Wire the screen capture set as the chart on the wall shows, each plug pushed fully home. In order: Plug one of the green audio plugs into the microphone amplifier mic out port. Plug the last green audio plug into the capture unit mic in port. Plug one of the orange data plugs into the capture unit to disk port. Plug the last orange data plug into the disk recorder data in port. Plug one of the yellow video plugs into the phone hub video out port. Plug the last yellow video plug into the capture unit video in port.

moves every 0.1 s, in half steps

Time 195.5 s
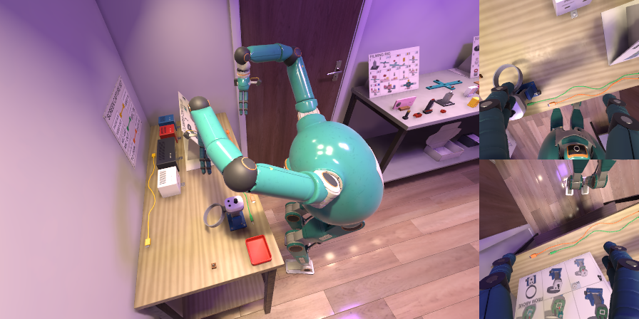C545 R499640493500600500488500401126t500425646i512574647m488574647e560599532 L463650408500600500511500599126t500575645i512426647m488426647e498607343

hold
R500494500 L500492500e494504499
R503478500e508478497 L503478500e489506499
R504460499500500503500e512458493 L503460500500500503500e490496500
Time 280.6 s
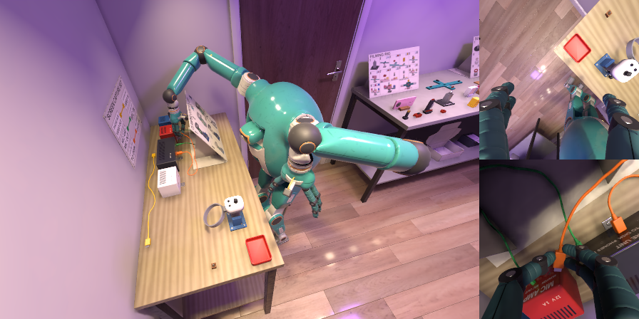C545 R401688508500600500470500405010t500486645i512513646m488514647e444599561 L535637344500600500416500554126t500575645i512426647m488426647e605604350

R471502602501496502500e536512551
R471504602500492500500e532512543
R471508602500486500500
R470514601501472502500
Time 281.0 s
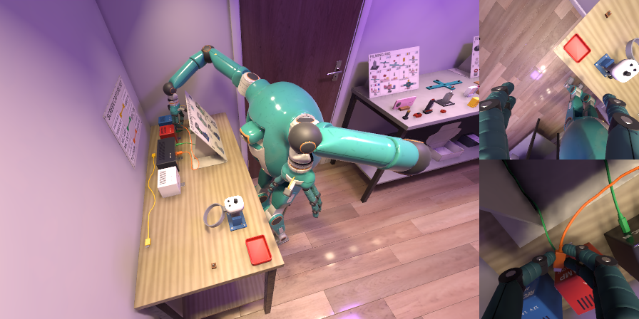C545 R396688527500600499475499403010t500486645i512513646m488514647e451602571 L535637344499600500416499554126t500575645i512426647m488426647e605604350

R472522596503458500500
R473524588500448500500
R479526576498442501500
R483526559498444501500
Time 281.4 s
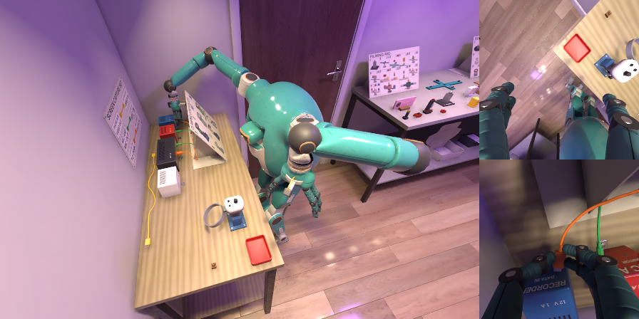C545 R390693549500600499512499401010t500487645i512513646m488514647e454606574 L535637344499600500416500554126t500575645i512426647m488426647e605604350

R489524544498450501500
R491518527498460501500
R494512518498474501500
R497506510500486500500
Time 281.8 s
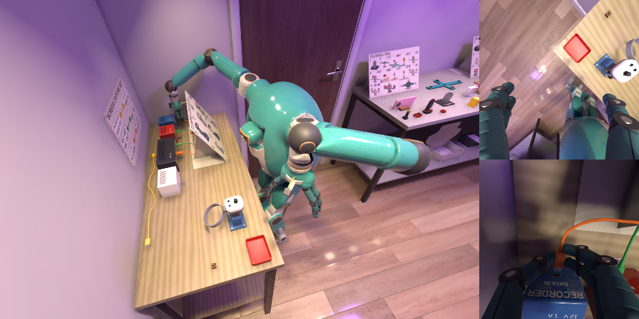C545 R388698556500600498540498408010t500487645i512513646m488514647e453608575 L535637344499600500416500554126t500575645i512426647m488426647e605604350

hold
hold
hold
R499500498
R493500498497498500500
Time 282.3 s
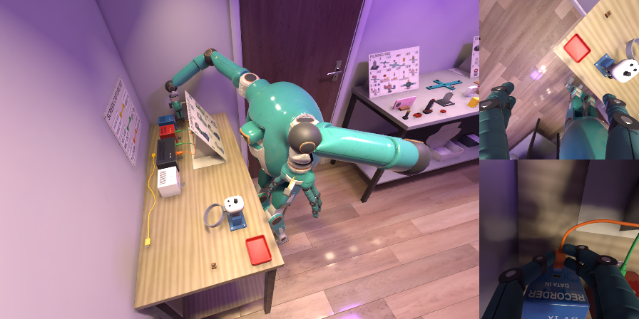C545 R388698556500600498542498409010t500487645i512513646m488514647e453608575 L535637344499600500416500554126t500575645i512426647m488426647e605604350

R489502496496498498500
R489502496
R489500496499500498500e488496489
R490500497
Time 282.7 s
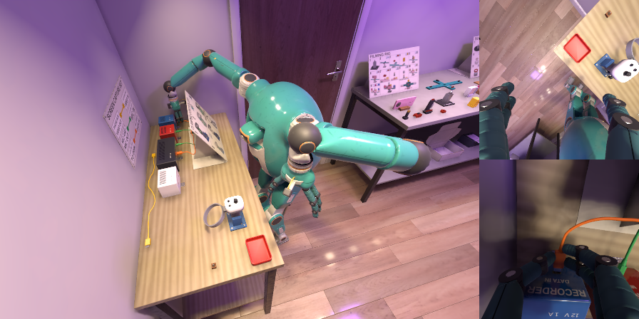C545 R386698556501600496543496410010t500487645i512513646m488514647e451608572 L535637344499600500416500554126t500575645i512426647m488426647e605604350

R489500499
R489500499
R486500496t500511495i500492497m500490496
R486500496500500503500t500513495i500490497m500488496
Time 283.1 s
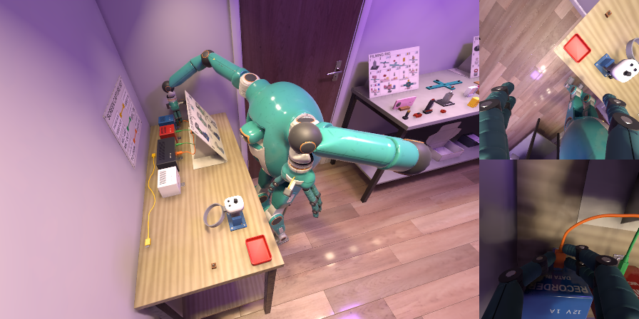C545 R384698555502600496543496410010t500487645i512513646m488514647e449608571 L535637344499600500416499554126t500575645i512426647m488426647e605604350

R483500495t500514494i500489496m500487495
R481500495498500504500t500515493i500488495m500486494
R477498493
R475498492
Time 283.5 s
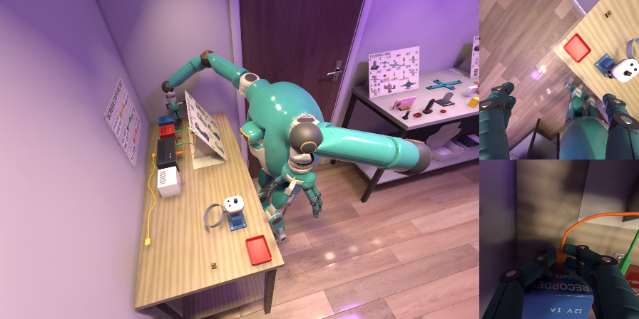C545 R383698555502600496543495410009t500488645i512514646m488515647e448609570 L536637344499600500416499554126t500575645i512426647m488426647e605604350

R478500492498500504500
R482498494
R488498494
R492498496500500503500
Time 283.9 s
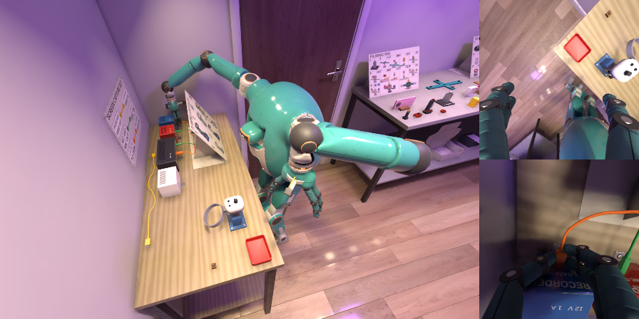C545 R382698555501600495543495410009t500488645i512513646m488515647e448609570 L536637344499600500416499554126t500575645i512426647m488426647e605604350

R496498495501500502500
R499498496500500500500
R502498499
R502498499500500500500
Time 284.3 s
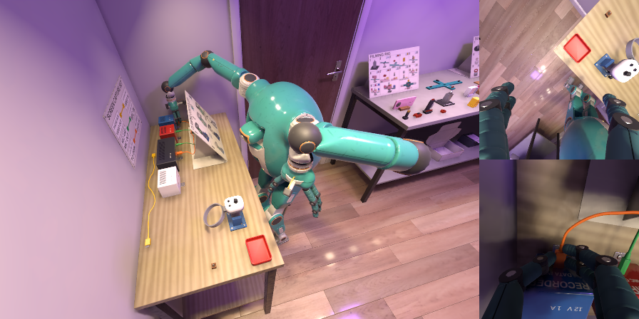C545 R383698555501600495544495410009t500487645i512513646m488514647e449609570 L535637344499600500416500554126t500575645i512426647m488426647e605604350

R504498499
hold
hold
R500500500
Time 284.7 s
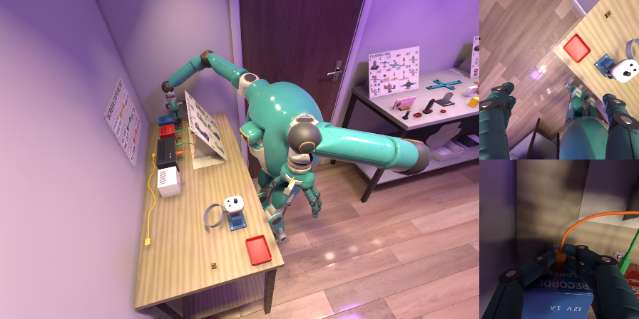C545 R383698555501600496543496410009t500487645i512513646m488514647e449608571 L535637344499600500416500554126t500575645i512426647m488426647e605604350

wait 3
Rm500486495
Rt500509496i500493497m500491496
Rt500499499i500501499m500500499
Rt500492501i500507501m500506500
Rt500492501i500508501m500506500
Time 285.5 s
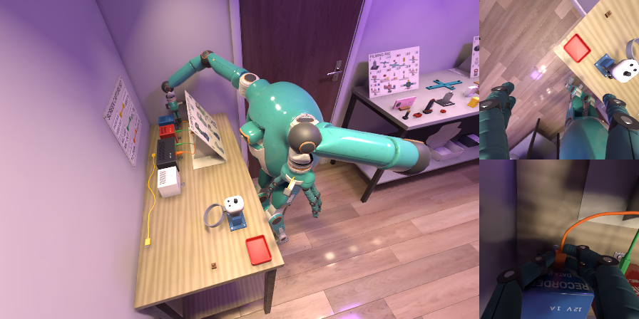C545 R383698555501600496543496410014t500484645i512515646m488516646e449609571 L535637344499600500416500554126t500575645i512426647m488426647e605604350

Rt500493501i500508501m500506500
Rt500497500i500503500m500503500
Rm500501500
R500498500
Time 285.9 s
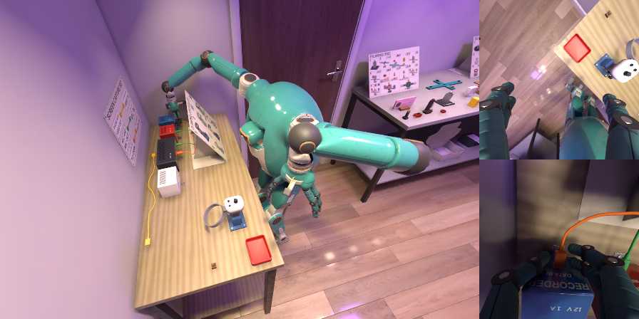C545 R383698555501600496543496410026t500478645i512521647m488521647e449609571 L535637344499600500416500554126t500575645i512426647m488426647e605604350

R504490502
R508480504
R510464503
R509452498t500495500i500504500m500504500
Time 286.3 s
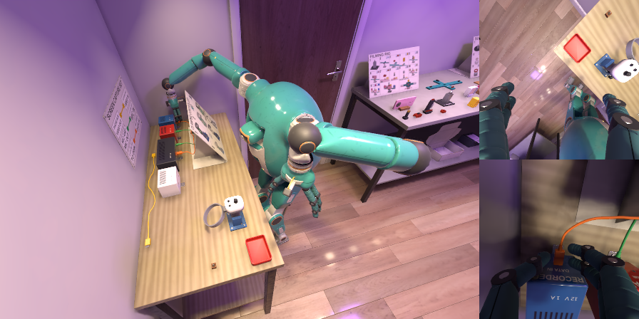C545 R385692556501600496543496410026t500478645i512521647m488521647e451607573 L535637344499600500416500554126t500575645i512426647m488426647e605604350

R511448478503498500500t500487500i500513500m500513500
R515452452506492501500t500480500i500521500m500520500
R514460428507488502500t500475500i500525500m500525500
R510470413506484501500t500474500i500527500m500527500
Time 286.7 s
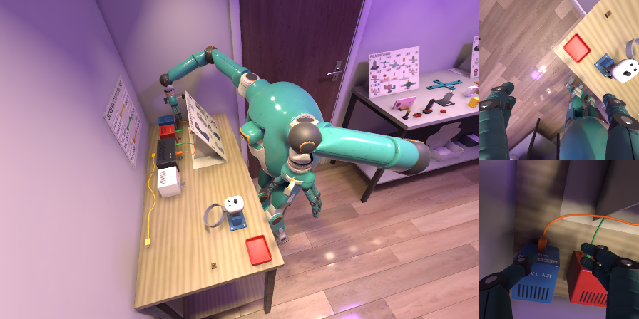C545 R387683544500600499549500413073t500454646i512544647m488544647e453604574 L535637344499600500416500554126t500575645i512426647m488426647e605604350

R506482408503472500500t500480500i500524500m500524500e475486469
R504490405500460500500t500484499e469484464
R504494405500458500500i500507499
R505500404500460500500t500495500
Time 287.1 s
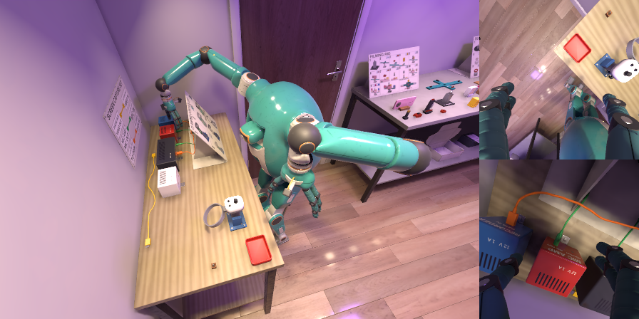C545 R388681524500600501571501430111t500435645i512563647m488563647e447602566 L535637344500600500416500554126t500575645i512426647m488426647e605604350

R501494402498462501500t500499500
R501498405499464498500
R502498403499464498500t500501500e463492437
R502498406500464500500
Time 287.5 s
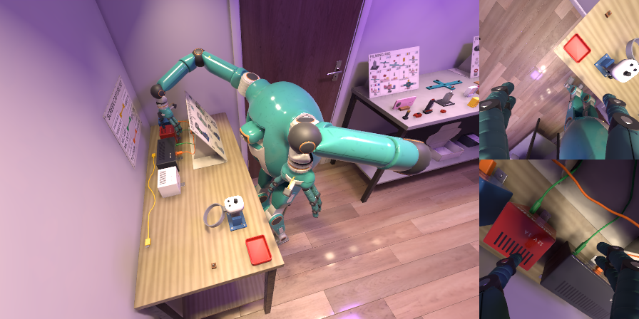C545 R388680503500600500587500451111t500435645i512563646m488563647e440601555 L535637344499600500416500554126t500575645i512426647m488426647e605604350

R502496409500466500500
R502498416500468500500
R502498432498474501500
R500498449498480501500
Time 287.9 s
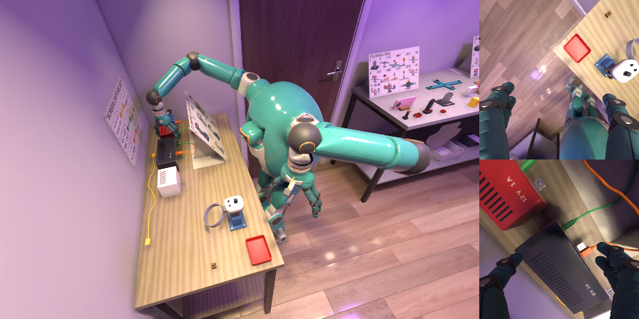C545 R388680488500600501595500470111t500435645i512563646m488563647e434601543 L535637344500600500416500554126t500575645i512426647m488426647e605604350

R500500472
Re498494491
R500500500
hold
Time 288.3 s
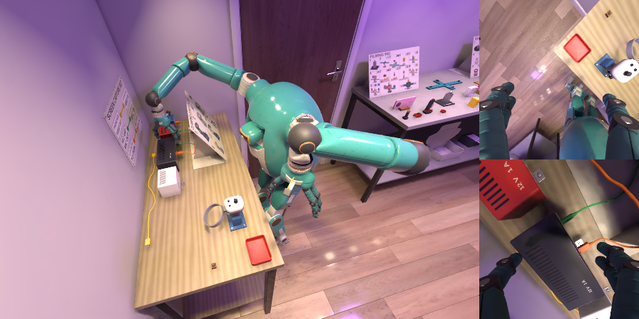C545 R388680484500600500597500474111t500435645i512563646m488563647e433600540 L535637344500600500416500554126t500575645i512426647m488426647e605604350

R498496501500500500500 B500500501
B502503505
B505508511
R500502497 B507514519
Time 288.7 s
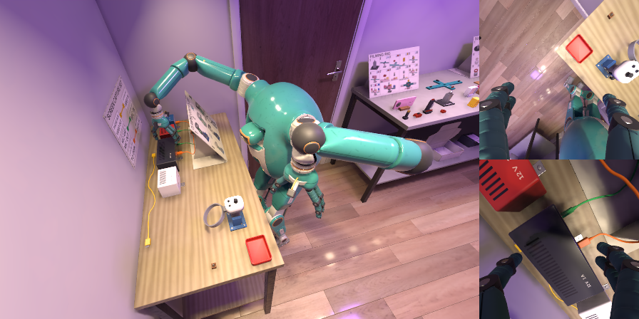C545 R388679479500600500597500476111t500435645i512563646m488563647e432600537 L538637342499600500415500553126t500575645i512426647m488426647e607604350

B510519528
B513524535
B515529542
B516532546
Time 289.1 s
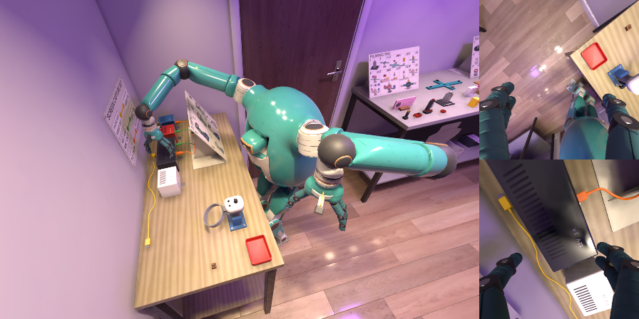C545 R387680450500600500599500487111t500435645i512563646m488563647e425600515 L551637330500600500410500543126t500575645i512426647m488426647e618604346

B517535550
B518536552
B519538554
B519537554
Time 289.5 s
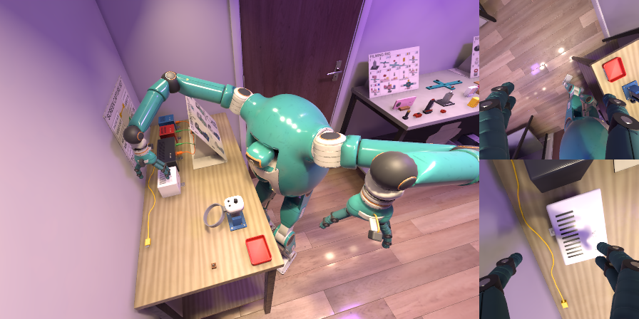C545 R392680408500600500600500503111t500435645i512563646m488563647e419600479 L573637316499600500404499528126t500575645i512426647m488426647e636604342

B518536552
B517534549
B516532545
B514528540
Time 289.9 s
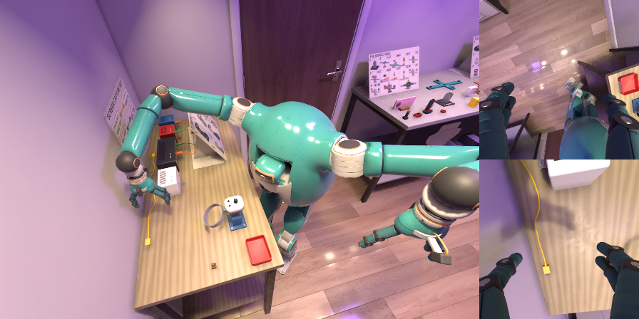C545 R401680375500600500599500515111t500435645i512563646m488563647e419600444 L592637307499600500401499516126t500575645i512426647m488426647e653604341

B512523534
B509518527
B507512519
B504507511
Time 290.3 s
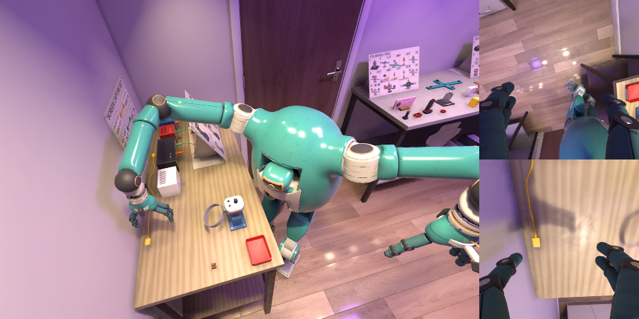C545 R409679353499600500597500524111t500435645i512563646m488563647e421600425 L606637302499600500400499507126t500575645i512426647m488426647e663604342

hold
hold
hold
hold
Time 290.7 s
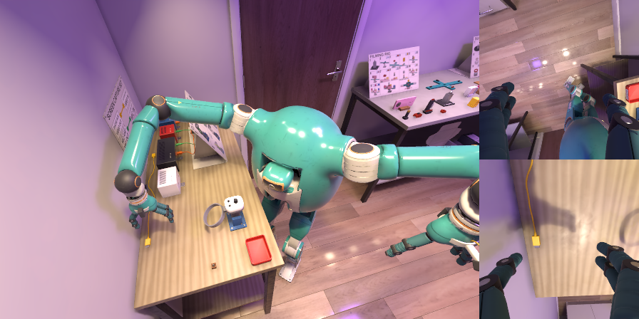C545 R409680353500600500597500524111t500435645i512563646m488563647e421600424 L606637302499600500400500507126t500575645i512426647m488426647e664604342

hold
R496512498t500504500i500496500m500498499
R492526499t500503501i500497501m500499500
R488540497t500509501i500493501m500495501
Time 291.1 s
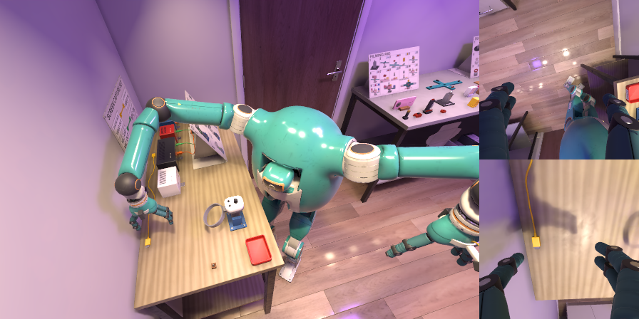C545 R408683353500600500597500524106t500438646i512561647m488562647e421602423 L606637302500600500400500507126t500575645i512426647m488426647e664604342

R485548494t500501500i500498500m500498500
R484554492t500506501i500494501m500493501
R485554494t500498500i500499500m500500499
R483554495t500506500i500495500m500496500e498524481
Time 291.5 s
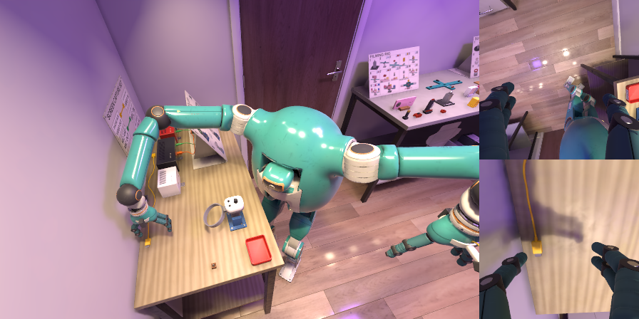C545 R404695351500600500597500525098t500442647i512556647m488557647e420608419 L606637302500600500400500507126t500575645i512426647m488426647e664604342

R483552495t500497499i500503499m500502499e499524480
R489548496i500504499e499526486
R495540497e500522490
R498534501m500502500e499518493
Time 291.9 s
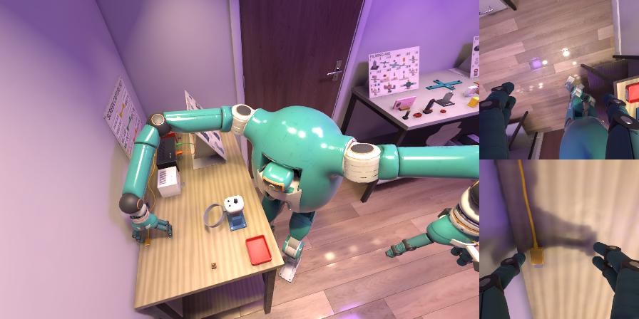C545 R402705351500600500597500524101t500440646i512558647m488558646e419613416 L606637302499600500400500507126t500575645i512426647m488426647e664604342

R500520500e499510496
R500510500e499504498
hold
hold
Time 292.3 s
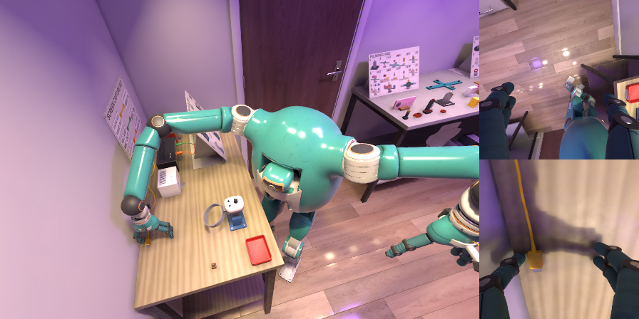C545 R402706351499600500597501525102t500440646i512559646m488560647e419615415 L606637302500600500400500507126t500575645i512426647m488426647e664604342

Rt500505500i500495500m500496500
R500500500t500513500i500488500m500488500
Ri500487500m500488500
Ri500488500m500488500
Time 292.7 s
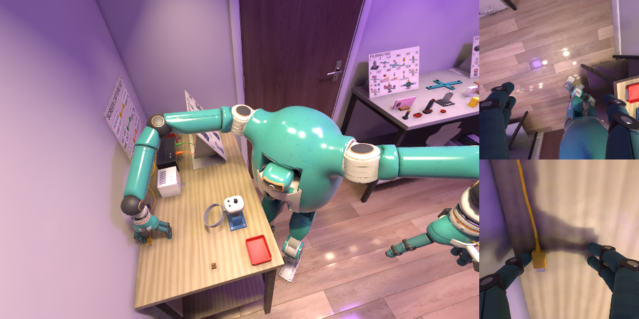C545 R402706351499600500597501525080t500451646i512547646m488549647e419615415 L606637302500600500400500506126t500575645i512426647m488426647e664604342

Rt500504500i500488500m500488500
Rt500503500i500488500m500488500
Rt500506500i500488500m500488500
Rt500508500i500488500m500488500
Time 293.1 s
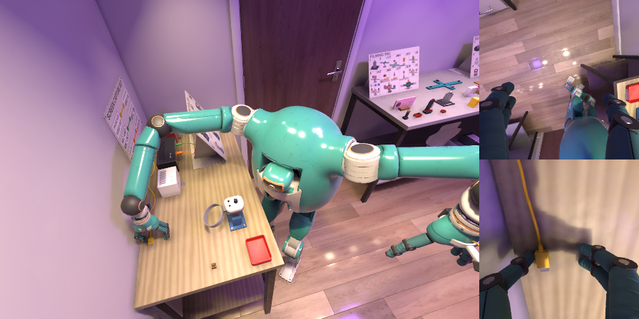C545 R402706351499600500597501525061t500456646i512534646m488535647e419615415 L606637302500600500400500507126t500575645i512426647m488426647e664604342

Rt500509500i500494500m500489500
Rt500511500i500495500m500495500
Rt500512500i500496500m500496500
Rt500502500i500498500
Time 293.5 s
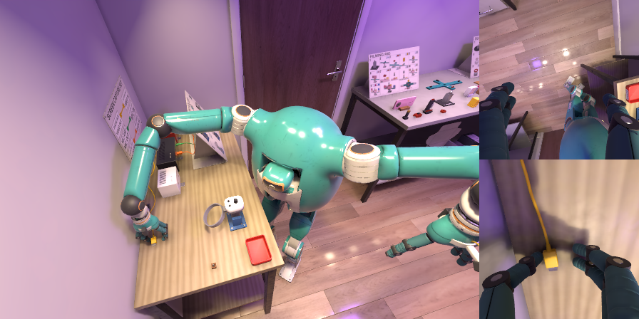C545 R402706351499600500597501525041t500469646i512527647m488527647e419615415 L606637302500600500400500507126t500575645i512426647m488426647e664604342

Rt500506499i500493499m500493499
Rt500502500i500499500m500499500
Rt500509498i500496499m500496499
Rt500503500i500502500m500502500
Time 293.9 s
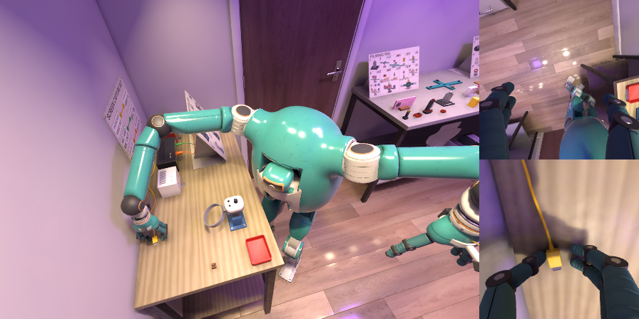C545 R402706351499600500597501525035t500472645i512524646m488524646e419615415 L606637302500600500400500507126t500575645i512426647m488426647e664604342

hold
Ri500502501
hold
hold
R497500500500490500500
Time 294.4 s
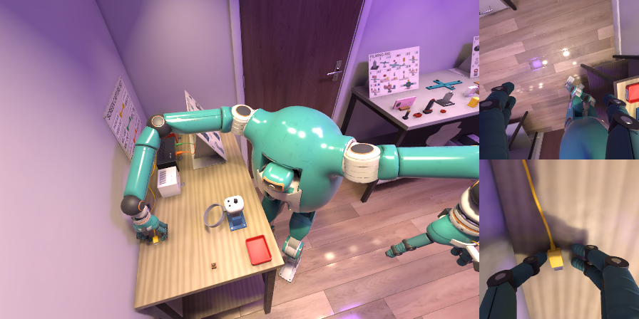C545 R402706351499600500597501525035t500474645i512526647m488525646e419615415 L606637302500600500400500507126t500575645i512426647m488426647e664604342

R494502499500480500500
R493504498499474498500
R493504498499472498500
R493504501500478500500
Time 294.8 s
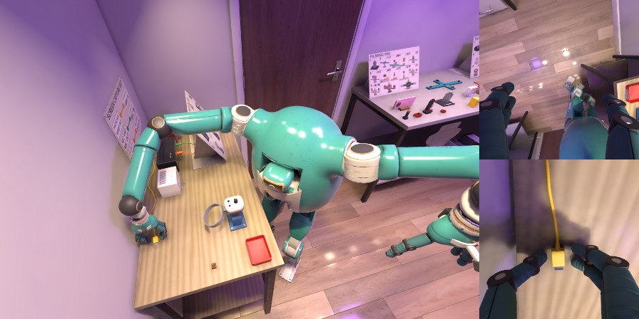C545 R401706350500600500591500541035t500474645i512526647m488525646e419616415 L606637302499600500400499506126t500575645i512426647m488426647e664604342

R496506501501484502500
hold
R498504501500496500500
Ri500499500
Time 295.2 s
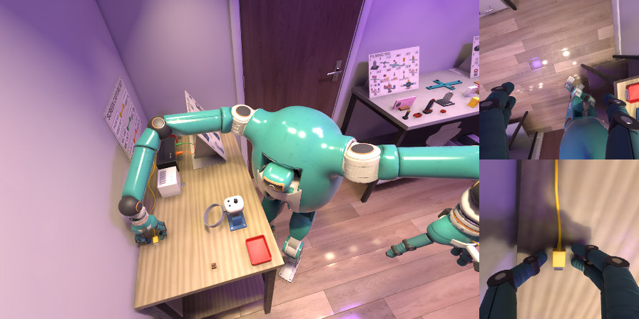C545 R401707350500600500588500548035t500474645i512526647m488525646e419617415 L606637302500600500400500507126t500575645i512426647m488426647e664604342

Rt500505500i500495500m500496500
hold
Ri500495500m500496500
R498506501t500505500i500495500m500496500
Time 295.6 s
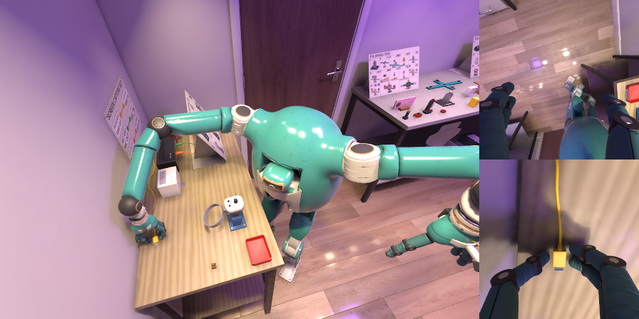C545 R401707350500600500588500548027t500478645i512522647m488521646e419617415 L606637302500600500400500507126t500575645i512426647m488426647e664604342

Rt500505500i500495500m500496500
Rt500505500i500495500m500496500
Rt500505500i500495500m500496500
Rt500505500i500495500m500496500
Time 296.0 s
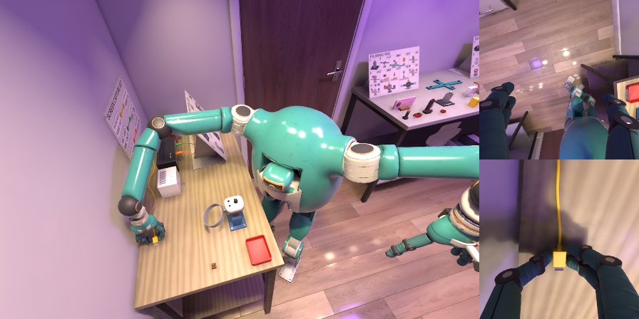C545 R400706350500600500588500548018t500482646i512518647m488517646e419617415 L606637302499600500400500507126t500575645i512426647m488426647e664604342

Rt500505500i500495500m500496500
Rt500503499i500498499m500499500
Rt500509496i500494497m500495498
Rt500515493i500489495m500490496
Rt500516493i500488496m500489496
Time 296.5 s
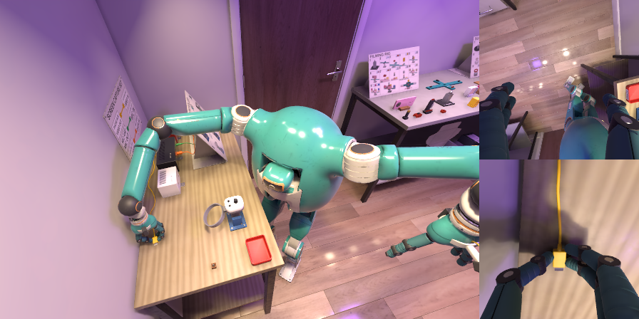C545 R400707350499600500588501548015t500484645i512516646m488516646e419617415 L606637302500600500400500507126t500575645i512426647m488426647e664604342

Ri500488496m500489496
R501500502
R501494502
R501482502
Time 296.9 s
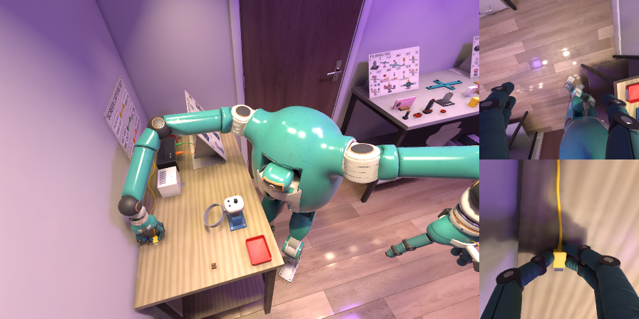C545 R400706351500600500588500548014t500485645i512516646m488515646e419617416 L606637302500600500400500507126t500575645i512426647m488426647e664604342

R500470500t500510496i500492497m500493497e502478503
R500458500
R502442499
R503426495499502498500
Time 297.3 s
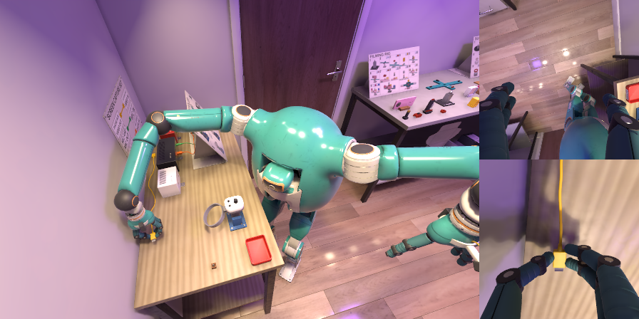C545 R401697351500600500588500548014t500484645i512516646m488516646e419611417 L606637302499600500400500507126t500575645i512426647m488426647e664604342

R506416485496502498500
R509414480492504496500e507464509
R513416474485506494500e507466515
R515418470481508489500e505472519
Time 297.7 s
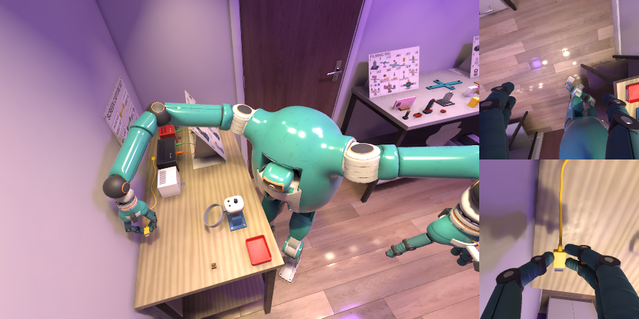C545 R402679346502600493589501545014t500484645i512516646m488516646e420604421 L606637302499600500400499506126t500575645i512426647m488426647e664604342

R517416466480510488500e504476515
R516410462481510489500e506476508
R518402458481508492500e509474505
R519402457480506491500e510476500
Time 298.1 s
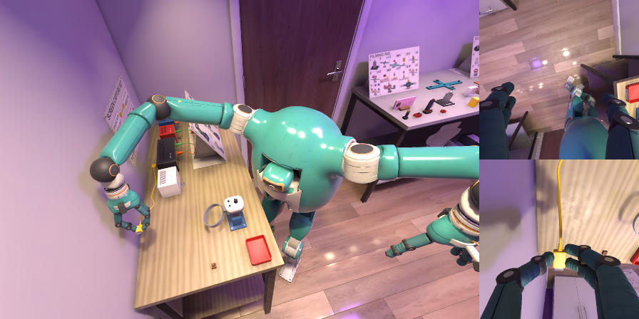C545 R406659338509597478592501539014t500484645i512516646m488516646e422598423 L606637302500600500400500507126t500575645i512426647m488426647e664604342

R516406459480502491500e509480495
R515404458481500492500e511480488
R515404458481500492500e512480480
R515402455481500492500e516478475
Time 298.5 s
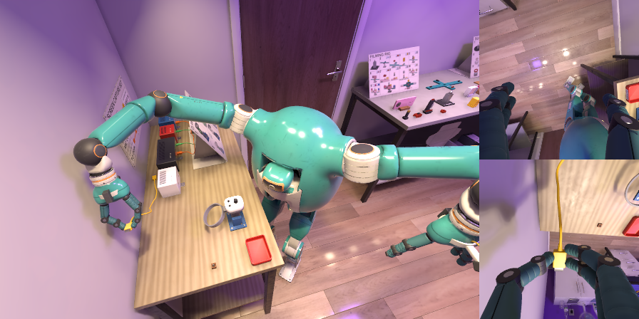C545 R410641330514593466592500538014t500484645i512516646m488516646e424594420 L606637302500600500400500507126t500575645i512426647m488426647e664604342

R514404456481500492500e518478471
R514406456484500492500
R514400456481500492500
R514408456482500494500
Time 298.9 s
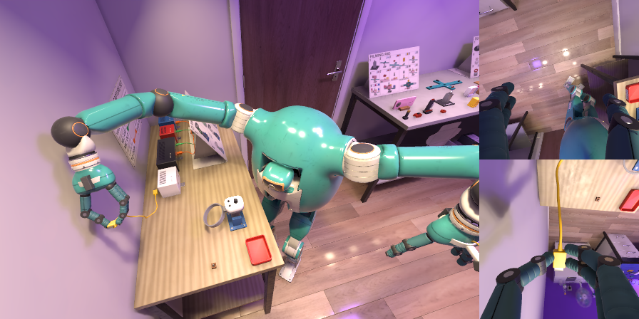C545 R413620320519587454592500538014t500484645i512516646m488516646e429590413 L606637302500600500400500507126t500575645i512426647m488426647e664604342

R513418462485500494500
R511432468488502494500
R507450477489502496500
R504470486
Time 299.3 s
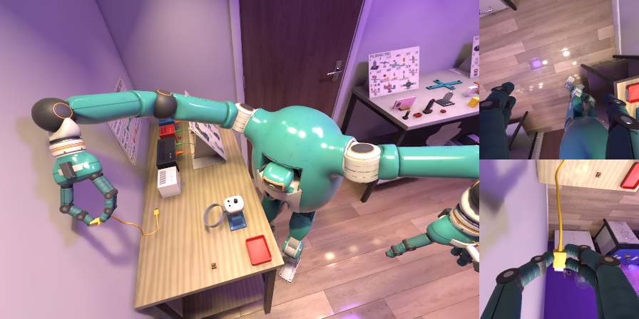C545 R416602312523579444593500538014t500484645i512516646m488516646e434587405 L606637302500600500400500507126t500575645i512426647m488426647e664604342

R501488494
hold
hold
hold
